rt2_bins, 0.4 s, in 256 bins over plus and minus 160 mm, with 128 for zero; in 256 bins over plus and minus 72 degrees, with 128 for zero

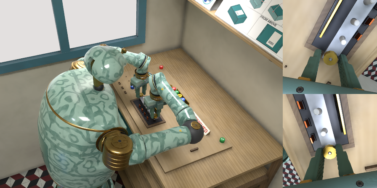R 416 49 66, -1 0 -100, 100 -2 -1, 22. L 417 223 65, -1 -1 -100, -96 -30 1, 33. Base. Camera -89 -834 1080, 33 68 -65, 91 -41 2

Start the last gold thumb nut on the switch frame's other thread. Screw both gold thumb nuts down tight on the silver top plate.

0 128 128 128 128 128 128 255 129 137 158 128 128 128 178 128 128 128
